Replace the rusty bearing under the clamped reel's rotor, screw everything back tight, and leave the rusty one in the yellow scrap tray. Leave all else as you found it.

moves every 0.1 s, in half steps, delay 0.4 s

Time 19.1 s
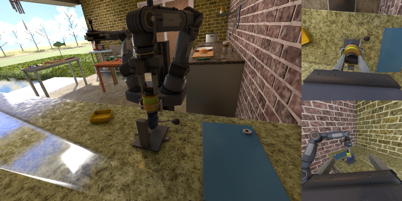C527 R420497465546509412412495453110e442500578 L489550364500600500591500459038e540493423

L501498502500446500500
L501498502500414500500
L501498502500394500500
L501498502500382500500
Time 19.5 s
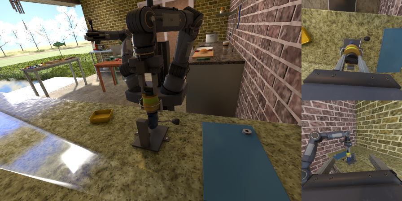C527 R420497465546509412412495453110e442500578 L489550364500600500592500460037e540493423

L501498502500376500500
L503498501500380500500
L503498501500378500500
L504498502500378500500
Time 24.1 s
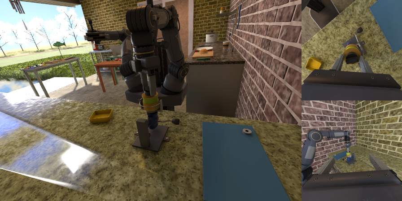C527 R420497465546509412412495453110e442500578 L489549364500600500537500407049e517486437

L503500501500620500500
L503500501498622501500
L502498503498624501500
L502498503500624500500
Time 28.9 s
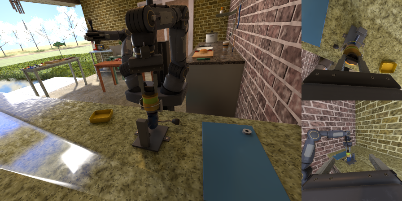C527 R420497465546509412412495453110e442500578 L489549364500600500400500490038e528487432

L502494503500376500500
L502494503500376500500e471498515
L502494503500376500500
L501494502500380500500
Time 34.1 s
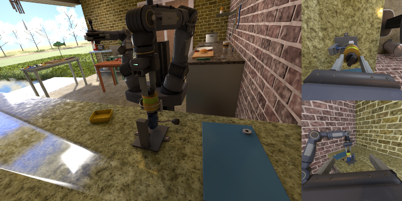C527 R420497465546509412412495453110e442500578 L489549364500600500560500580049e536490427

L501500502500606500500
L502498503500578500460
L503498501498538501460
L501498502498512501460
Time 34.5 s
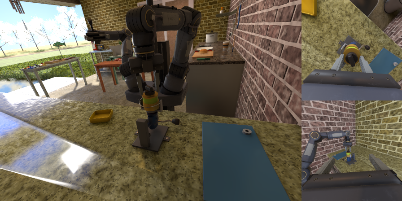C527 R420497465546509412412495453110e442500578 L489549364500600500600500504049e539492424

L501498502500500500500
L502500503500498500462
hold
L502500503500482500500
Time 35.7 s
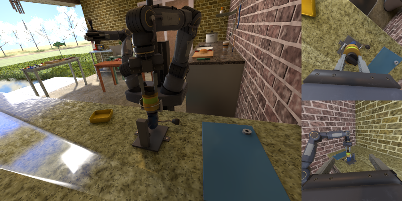C527 R420497465546509412412496453110e442500578 L489549364500600500597500523037e539492425

L502498503501378502500
L501498502500378500500
L501498502500380500500
L501498502500380500500
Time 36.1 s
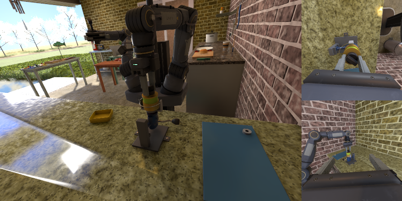C527 R420497465546509412412495453110e442500578 L489549364500600500543500590037e536490427

L502496503500376500500
L501496502500376500500
L501498502500380500500
L501498502500378500500
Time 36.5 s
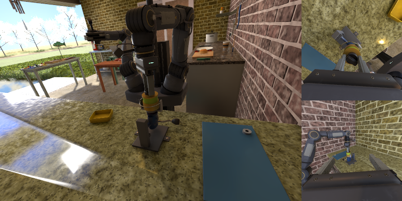C527 R420497465546509412412495453110e442500578 L489549364500600500456500590037e533489429

L502498503501378502500
L501498502501378502500
L501498502500380500500
L502498503500378500500
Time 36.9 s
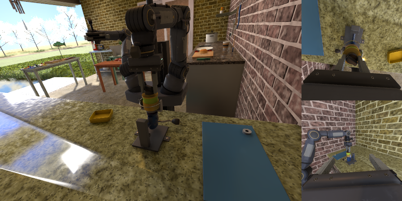C527 R420497465546509412412495453110e442500578 L489549364500600500402500521037e529487431

L502498503500378500500
L501498502500376500500
L501498502500378500500
L503498501500380500500
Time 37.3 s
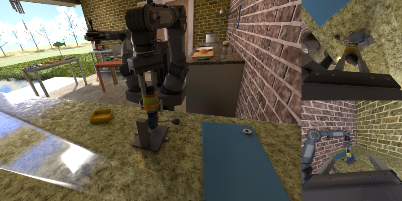C527 R420497465546509412412495453110e442500578 L489549364500600500422500437037e525487433

L503498501500378500500e470500513
L501498502500382500500
L501498502500396500500
L502498503500424500500
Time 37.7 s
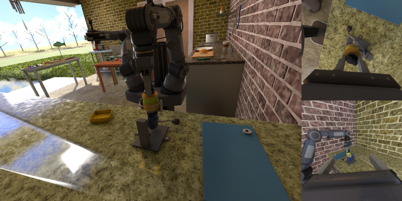C527 R420497465546509412412495453110e442500578 L489548364500600500500500400037e521486435

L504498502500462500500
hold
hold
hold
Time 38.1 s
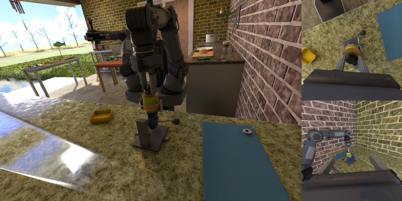C527 R420497465546509412412495453110e442500578 L489548364500600500572500431037e515486438

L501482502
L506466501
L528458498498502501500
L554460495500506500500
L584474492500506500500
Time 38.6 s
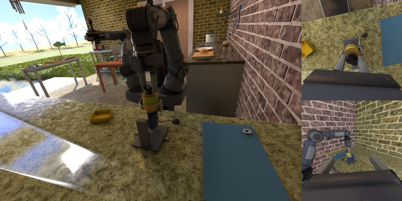C527 R420497465546509412412495453110e442500578 L489548364500600500578500438037e515486438

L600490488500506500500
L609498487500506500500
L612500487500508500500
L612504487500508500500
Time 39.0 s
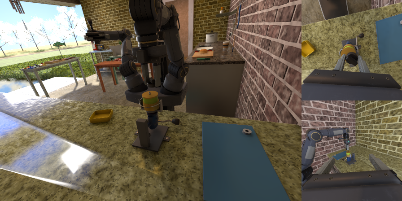C527 R420497465546509412412496453110e442500578 L494541364500600500577500436038e518485438

L609510486499508498500
L605522487499508498500
L599536489500508500500
L587558489500508500500
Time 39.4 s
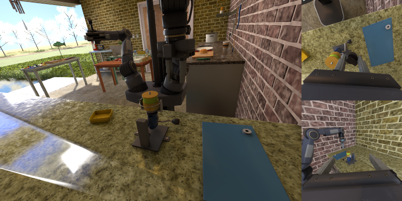C527 R420497465546509412412495453110e442500578 L516540361500600500574500433037e528484438

L571574491500508500500
L553590493499510498500
L537600497499510498500
L519606499498508501500
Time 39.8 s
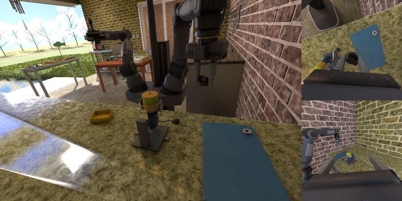C527 R420497465546509412412495453110e442500578 L539545358500600500570500428037e536484436

L508606502498506501500
L501600502500506500500
L501592502500506500500
L500572500
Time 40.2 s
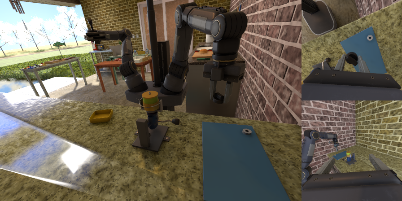C527 R420497465546509412412495453110e442500578 L551563356500600501565500424037e538487431

L501548502497502499500
L499530503
L499520503
L501510502
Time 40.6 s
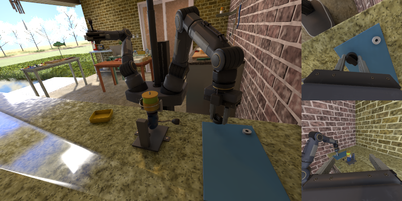C527 R420497465546509412412495453110e442500578 L552585356500600501561501421037e538492424

L501504502
hold
hold
L501502502
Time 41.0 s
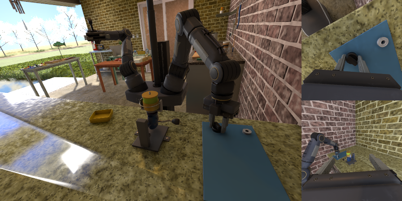C527 R420497465546509412412495453110e442500578 L552593356500600500560500420037e537494422

L501500502500500500512
hold
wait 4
L501494502
L501480502
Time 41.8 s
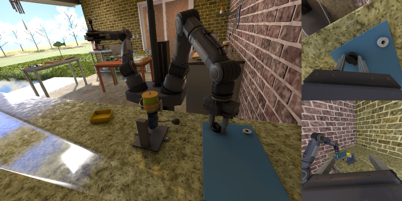C527 R420497465546509412412495453110e442500578 L552593356500600500560500420038e537494422

L500462500500502500529
L498436501498504504500
L498416501497504509500
L497402502496504512500
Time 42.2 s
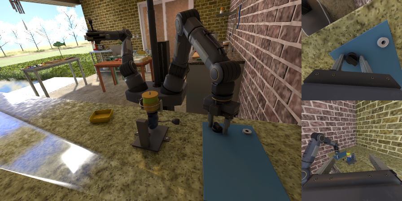C527 R420497465546509412412495453110e442500578 L552593356500600500560500420049e537494422

L494396502495506513500
L484394501495508513500
L473396504493508514500
L454404507493508514500
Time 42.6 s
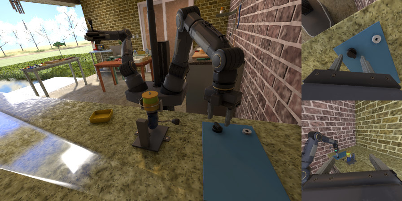C527 R420497465546509412412495453110e442500578 L551581356497600498559501419063e539490427

L438414508491508516500
L421432512491508516500
L408444514491508516500
L399464515493508514500
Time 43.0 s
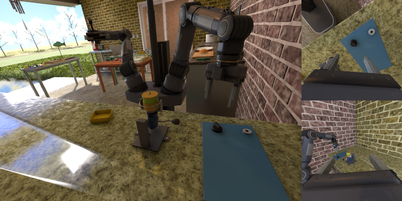C527 R420497465546509412412495453110e442500578 L548559356487599494554502416078e544485435

L396478515493506514500
L395492516493506514500
L395496516492506513500
L395498516493506512500
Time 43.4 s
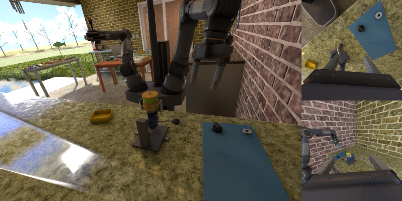C527 R420497465546509412412495453110e442500578 L532544358476596489549503413078e545481442

L397500516493506512500
L412516513492506513500
L430532511492506513500
L457544508494504509500
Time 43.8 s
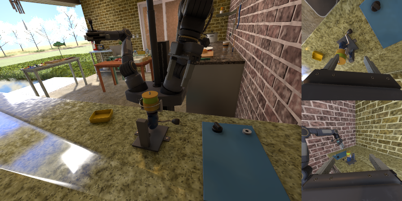C527 R420497465546509412412495453110e442500578 L509541361466593485544502410078e544480446

L481548503494504506500
L496540501496502505500
L501526502
L503512501
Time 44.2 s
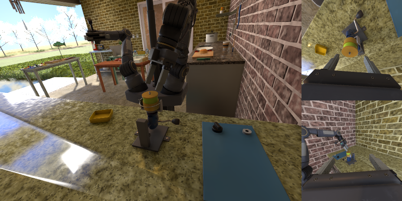C527 R420497465546509412412495453110e442500578 L490544363457589482540501408078e541479447

hold
hold
L501498502500500500460
L501498502500500500460
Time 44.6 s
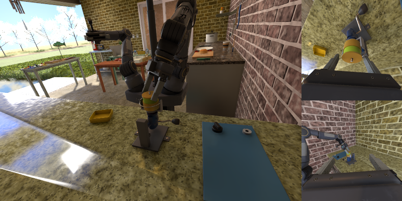C527 R420497465546509412412495453110e442500578 L487553364454587481539500408078e541480445

L501498502500500500460
L501498502500500500460
L501500502500500500460
L501500502500500500490
L501500502500500500490
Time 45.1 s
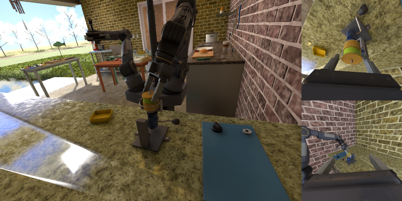C527 R420497465546509412412495453110e442500578 L487553364454587481539500408076e541480445

L501500502500500500490
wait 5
L501484502
L501466502
L501452502
L501446502
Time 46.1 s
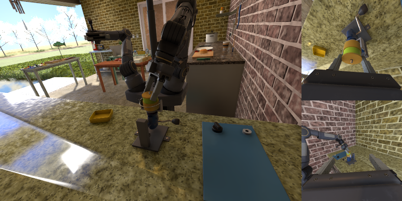C527 R420497465546509412412495453110e442500578 L487553364454587481539500408060e541480445

L501446502
L501448502
L503446501
L509448499500498500500
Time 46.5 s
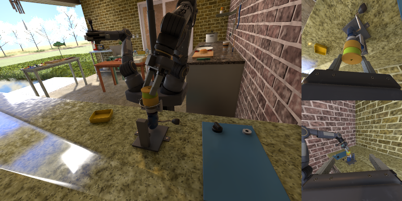C527 R420497465546509412412495453110e442500578 L487547364454587481539500408060e542480446

L529452490500494500500
L558460478500490500500
L584478467502488499500
L600492459502488499500
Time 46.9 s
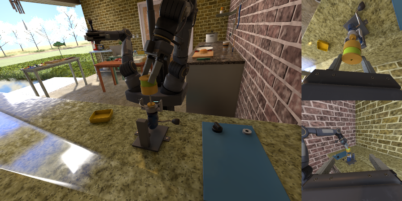C527 R420497465546509412412495453110e442500578 L488535364454587481539500408060e542479448

L606498457500488500500
L606500457499486498500
L606498457499486498500
L606498457500488500500
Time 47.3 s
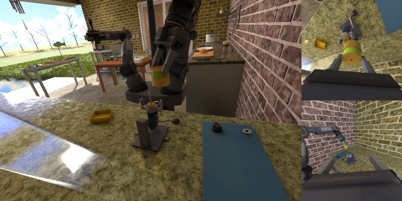C527 R420497465546509412412495453110e442500578 L501529358456587478546500411060e544479448

L607502459500488500500
L603506459499488498500
L603516459499486498500
L598532460500484500500
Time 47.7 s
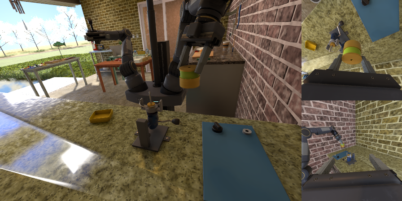C527 R420497465546509412412495453110e442500578 L523529349459587474554500416060e546481443

L589554464500482500500
L576570470498482501500
L556586479498484501500
L540598485497484499500
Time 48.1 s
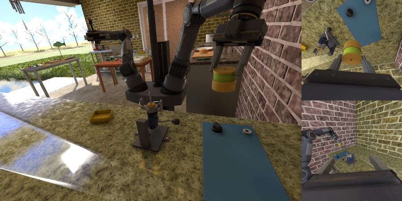C527 R420497465546509412412495453110e442500578 L546532340462588470562500421060e549486434

L522604493499486498500e494512485
L511606498500486500500
L503604501498488501500
L501594502498490501500
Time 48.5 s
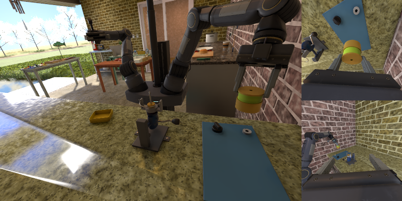C527 R421497465546509412412495453110e442500578 L561549333465587466571500430060e552492427

L499574503500492500500
L499550503500494500500
L499532503
L499518503
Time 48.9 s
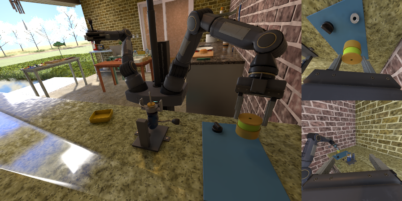C527 R420497465546509412412495453110e442500578 L563571332468587462577500437060e552495423

L499508503
hold
hold
L499498503500500500500
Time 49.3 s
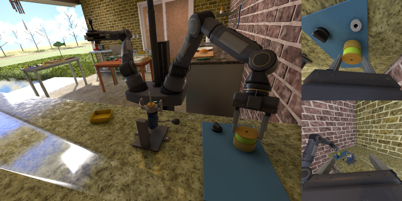C527 R420497465546509412412495453110e442500578 L563582332470587460580500439060e552497420

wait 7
L499498503500500500519
hold
hold
hold
hold
hold
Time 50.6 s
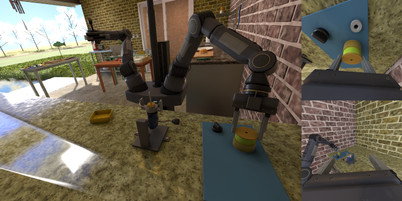C527 R420497465546509412412495453110e442500578 L563583332470587460580500439060e552497420

L501494502
L501480502
L501462502497508495460
L499444503489536481460
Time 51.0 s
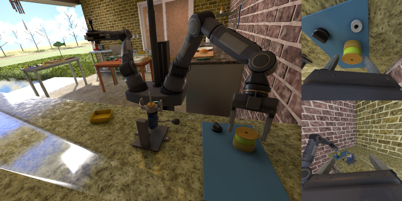C527 R420497465546509412412495453110e442500578 L563583332470587460580500439079e552497420

L499434503482566466460
L498428504479586459461
L494428506478594457500
L488434508478596457500
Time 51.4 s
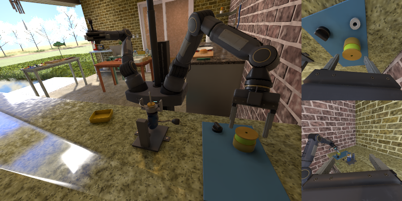C527 R420497465546509412412495453110e442500578 L563577332470587461576497436079e552496421

L483438511478598457500
L479442512479600459500
L476448514483598461500
L470454516483598461500
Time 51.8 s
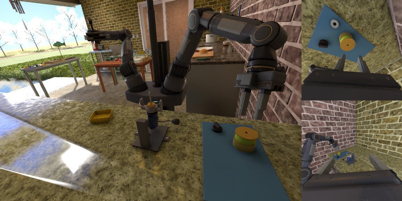C527 R420497465546509412412495453110e442500578 L562563333473590465519469407039e553493425

L464458517481602462500
L460466520484600465500
L456468520486604466500
L451474524488604467500
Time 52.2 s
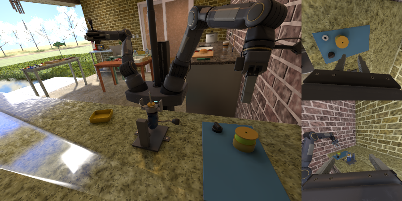C527 R421497465546509412412495453110e442500578 L557551335477593470443463427037e553491429

L446480524489602469500
L441486528488602472500
L435490529488606472500
L432494532491606472500
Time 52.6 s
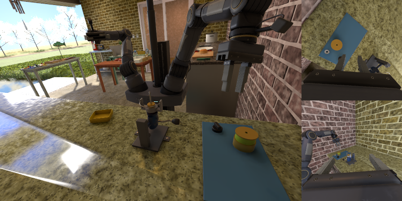C527 R420497465546509412412495453110e442500578 L548544339481595475403479492037e553489431

L429498531492604474500
L425500532493608476500
L428500532494606477500
L428498532495606479500
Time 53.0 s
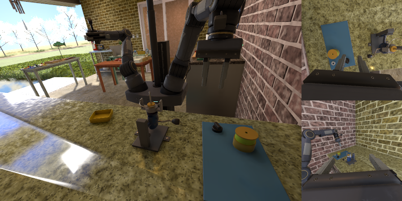C527 R420497465546509412412495453110e442500578 L536541345485597480422501563037e551487434

L428498532497606481500
L428500532498608482500
L428500532499608484500
L430500533500606486500
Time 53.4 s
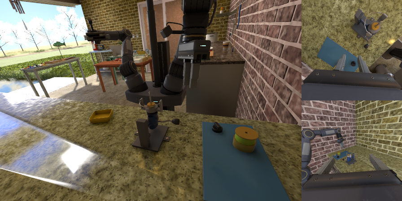C527 R420497465546509412412495453110e442500578 L520541351489598486491513599037e549486434

L429502534500610486500
L435508529501608487500
L445516525503608491500
L462530519504606492500
